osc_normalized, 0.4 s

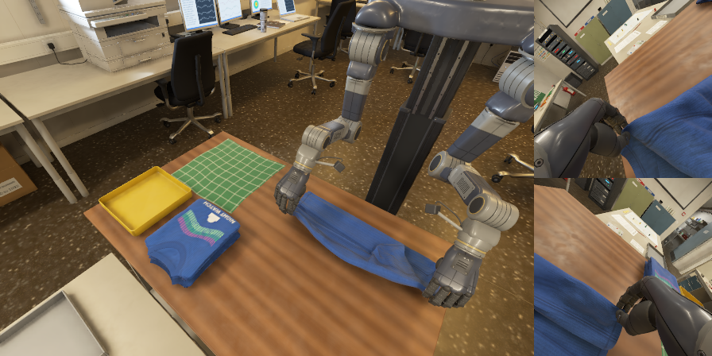R 494 -184 869, 5 0 -100, 100 0 5, 0, tips 16 43 122, 21 57 125, 4 58 125, -12 53 122, -27 55 109. L 494 236 868, 5 0 -100, -100 0 -5, 1, tips 16 -43 122, 21 -60 125, 4 -59 124, -12 -56 122, -28 -57 109. Base. Camera 977 95 1514, -58 -46 -68, -63 78 1

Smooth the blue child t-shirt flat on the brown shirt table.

[0.012, -0.006, 0.061, -0.004, -0.028, -0.002, 1.00, 0.000, 0.000, 0.000, 0.000, 0.000, 0.000, 0.000, 0.000, 0.000, 0.000, 0.000, 0.000, 0.000, 0.000, 0.000, 0.011, 0.026, 0.063, -0.008, -0.017, 0.004, 1.00, 0.000, 0.000, 0.000, 0.000, 0.000, 0.000, 0.000, 0.000, 0.000, 0.000, 0.000, 0.000, 0.000, 0.000, 0.000, 0.000, 0.000, 0.000]
